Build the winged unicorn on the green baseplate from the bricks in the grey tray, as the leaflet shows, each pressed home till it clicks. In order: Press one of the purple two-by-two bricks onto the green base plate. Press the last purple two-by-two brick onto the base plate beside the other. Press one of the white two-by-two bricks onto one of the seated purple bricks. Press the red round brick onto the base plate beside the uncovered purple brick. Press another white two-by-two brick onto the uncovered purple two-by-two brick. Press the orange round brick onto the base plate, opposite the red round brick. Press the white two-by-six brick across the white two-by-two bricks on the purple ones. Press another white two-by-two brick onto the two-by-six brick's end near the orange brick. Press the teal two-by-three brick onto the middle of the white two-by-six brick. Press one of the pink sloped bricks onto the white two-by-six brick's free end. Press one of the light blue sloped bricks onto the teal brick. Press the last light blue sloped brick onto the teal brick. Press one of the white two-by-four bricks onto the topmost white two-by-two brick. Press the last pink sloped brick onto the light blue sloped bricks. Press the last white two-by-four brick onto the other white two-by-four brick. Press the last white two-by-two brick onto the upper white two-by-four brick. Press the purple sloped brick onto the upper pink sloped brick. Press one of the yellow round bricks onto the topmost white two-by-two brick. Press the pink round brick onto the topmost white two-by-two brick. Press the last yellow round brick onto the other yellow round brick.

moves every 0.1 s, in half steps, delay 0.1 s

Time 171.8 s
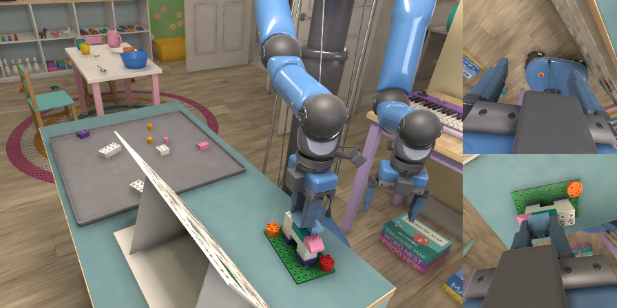C532 R540618378500600500464500593030e532556458 L600634404500600500404500529094e620594478

hold
R501512502
R503524501
R504526500
R504520500
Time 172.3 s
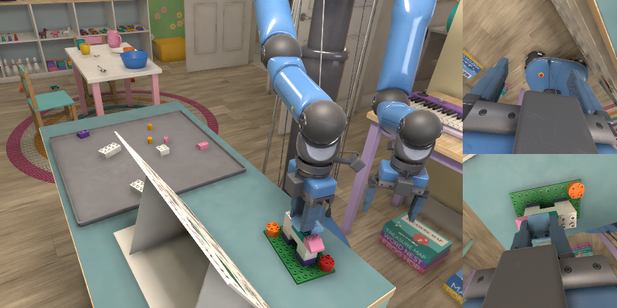C532 R541622379500600500464500593030e532555457 L600634404500600500404500529094e620594478

R503514501
R500510500
R501510502
R501510502
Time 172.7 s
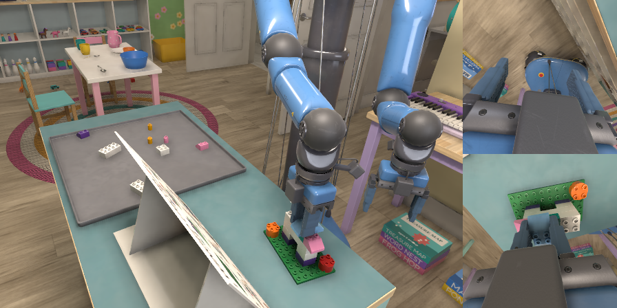C532 R541625379500600500464500593030e533555457 L600634404500600500404500529094e620594478

R500510500
R500512500
R501510502
hold
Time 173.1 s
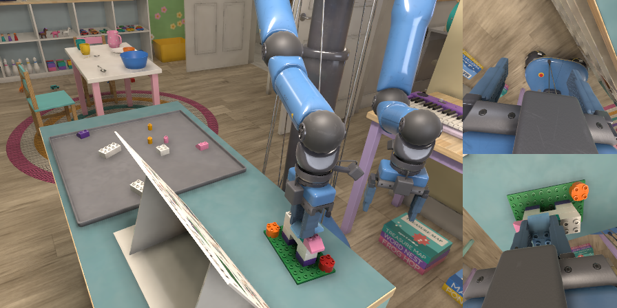C532 R541625379500600500464500593030e533554457 L600634404500600500404500529094e620594478

hold
R501504502
R501500502500500500510
R500500500500500500509
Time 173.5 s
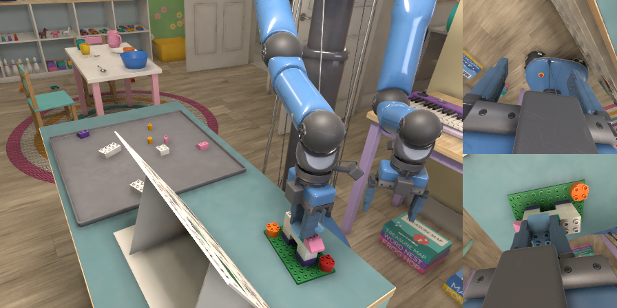C532 R541625379500600500464500593030e533555457 L600635404500600500404500529094e620594478

hold
hold
R501494502
R499474503
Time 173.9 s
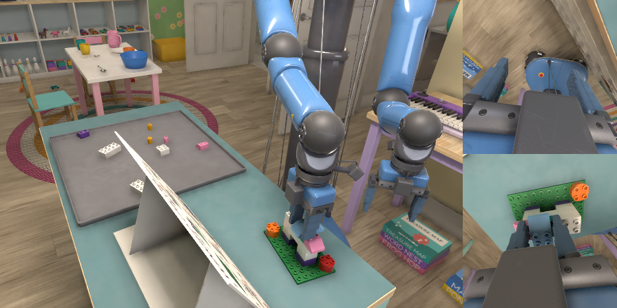C532 R541625379500600500464500593039e533555457 L600634404500600500404500529094e620594478

R493458505
R467460524500496500500
R439472546500490500508
R421490560500488500500
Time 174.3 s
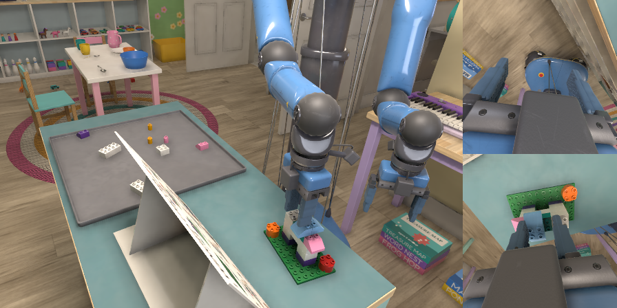C532 R534617384500600500460500592039e529564464 L600635403500600500404500529094e620594478

R412502566502488499500
R411510567502488499500
R412512566500488500500
R414510565501488502500
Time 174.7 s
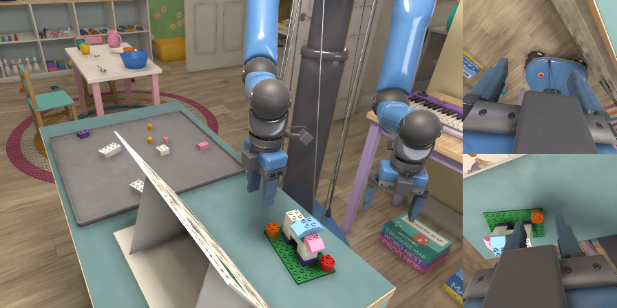C532 R517618396501600499453501588047e522574473 L600634404500600500404500529094e620594478

R413510563501488502500
R412510564498488501500
R412510564496488502500
R413510563495488504500
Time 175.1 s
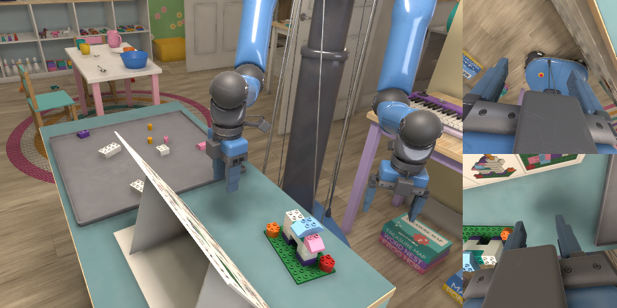C532 R496620412500600497444502583047e513585488 L600634404500600500404500529094e620594478

R413510563495488504500
R413510563497488503500
R413508563501488502500
R413508563502488504500
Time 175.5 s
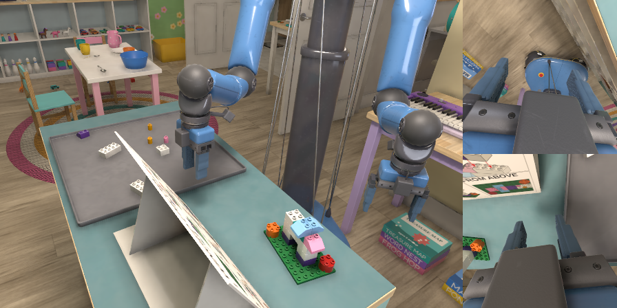C532 R476623427498600495436503577047e508589499 L600634404500600500404500529094e620594478

R413510563502488504500
R414510565501488502500
R414510565503488501500
R414508565506488500500
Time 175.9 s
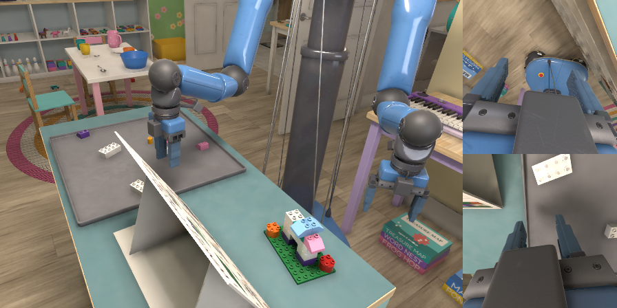C532 R457625441498600495429502571047e503591505 L600634404500600500404500529094e620594478

R416508564507490497500
R416510564506490498500
R414510565504488498500
R414508565502488499500
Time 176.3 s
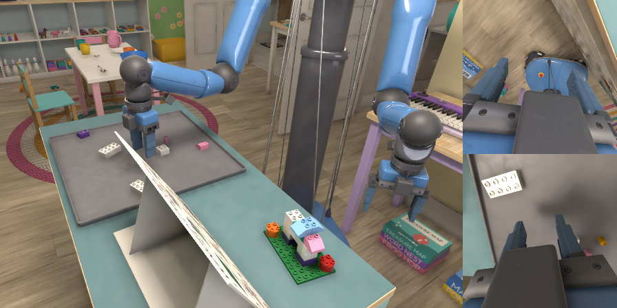C532 R438627455500600499423501564047e495589508 L600634403500600500404500529094e620594478

R416508564503488501500
R415508563501488502500
R415508563501488502500
R419510561500488500500
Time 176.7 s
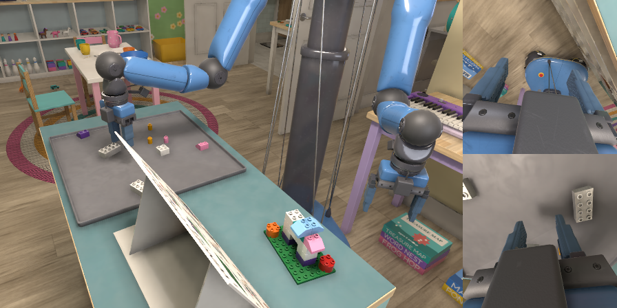C532 R419629470500600500418500557047e486586511 L600634404500600500404500529094e620594478

R428514555500490500500
R450522537501494502500
R475528519
R491518506501498502500
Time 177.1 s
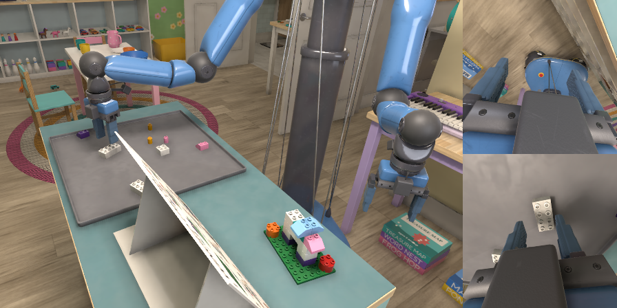C532 R407634479501600500415500552047e479583513 L600634404500600500404500529094e620594478

R498504501
hold
hold
hold
R500522500
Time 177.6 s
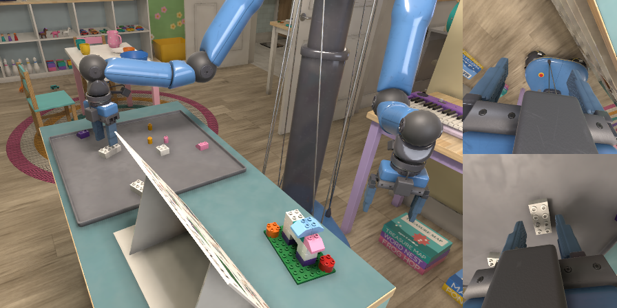C532 R407635479500600500414500552047e479583513 L600634404500600500404500529094e620594478

R499544498
R497546499
R498536501
R500520500
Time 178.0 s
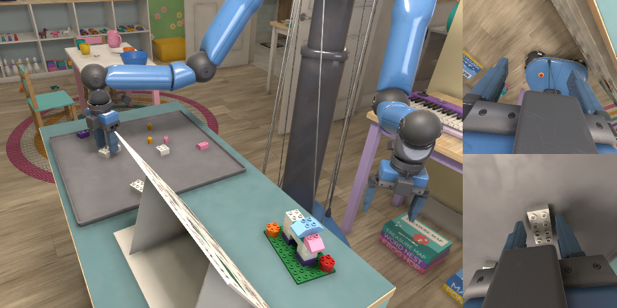C532 R406643478500600500414500552047e479583513 L600634404500600500404500529094e620594478

R500506500
hold
R501498502500500500460
R500500500500500500460
R500500500500500500460
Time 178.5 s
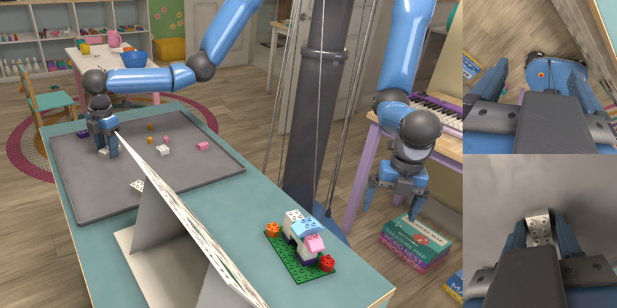C532 R407645479500600500414500552047e479583513 L600634404500600500404500529094e620594478

hold
R500498500500500500465
hold
hold
hold
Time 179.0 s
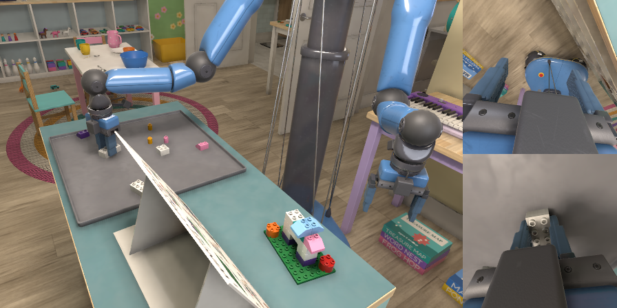C532 R406645478500600500414500552030e479583513 L600634404500600500404500529094e620594478

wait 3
R501478502
R506456498
R527448482500494500500
R551452466500488500500
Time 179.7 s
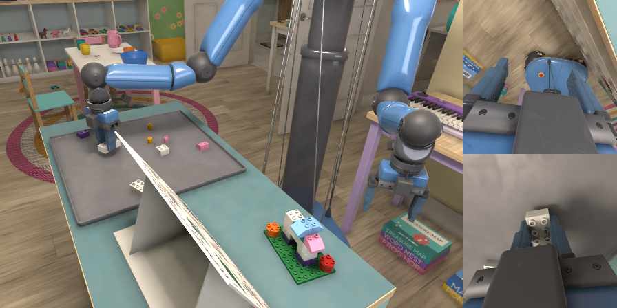C532 R409637477500600500414500550030e481584512 L600634404500600500404500529094e620594478

R572464454499486498500
R582476447499484498500
R587484443500482500500
R587486443500482500500
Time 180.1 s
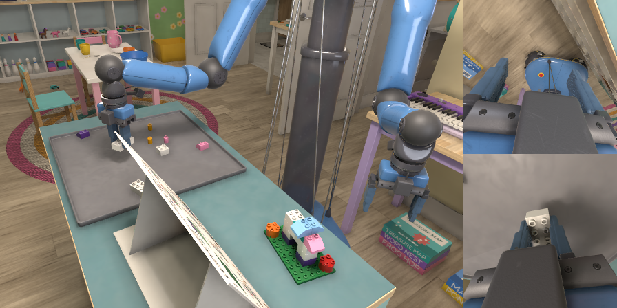C532 R426631465499600500408499539030e491588511 L600634404500600500404500529094e620594478

R587486443499484498500
R585488444499484498500
R584488442498484501500
R586486441495484504500
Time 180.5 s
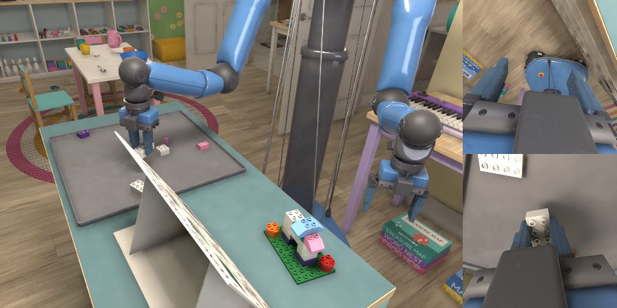C532 R445628453499600499404499527030e499591509 L600634404500600500404500529094e620594478

R586486441493482503500
R585486444494482502500
R585486444496484502500
R584486442494484500500
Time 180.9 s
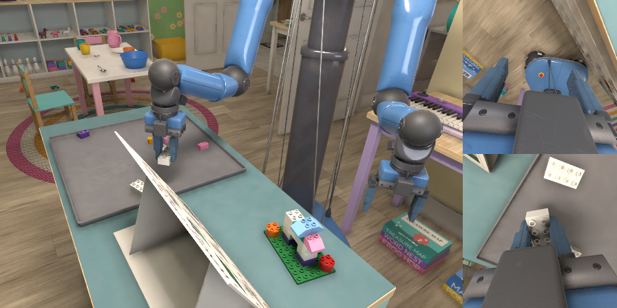C532 R462625441496600496401497516030e505592508 L600634404500600500404500529094e620594478

R586486441492484501500
R586486441492484501500
R586486441496484500500
R587486443499482498500
